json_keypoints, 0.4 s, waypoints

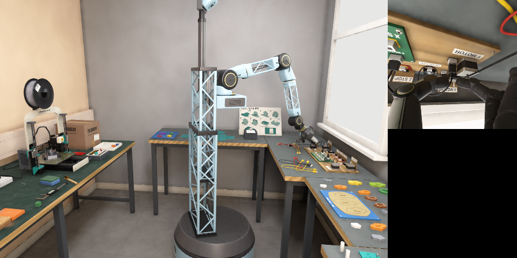R 846 51 63, 71 1 -70, 2 100 3, 14, tips 0 -19 158, 30 124 158, 0 18 160, -30 121 160. Base. Camera -506 -1774 635, 19 96 -21, 98 -19 0
{"arm": {"points": [760.4, 49.9, 147.1, 845.4, 33.9, 62.2, 845.9, 67.5, 63.1], "thumb": [0.0, -19.3, 157.7], "index": [30.3, 123.9, 157.5], "middle": [0.0, 17.7, 160.3], "ring": [-30.3, 121.2, 160.1]}, "base": [0.0, 0.0, 0.000]}

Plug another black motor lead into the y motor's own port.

{"arm": {"points": [760.7, 52.0, 146.3, 846.0, 36.0, 62.1, 846.5, 65.2, 62.1], "thumb": [0.0, -18.0, 157.7], "index": [30.3, 125.1, 157.3], "middle": [0.0, 14.7, 160.3], "ring": [-30.3, 125.0, 157.3]}, "base": [0.1, 0.0, 0.000]}
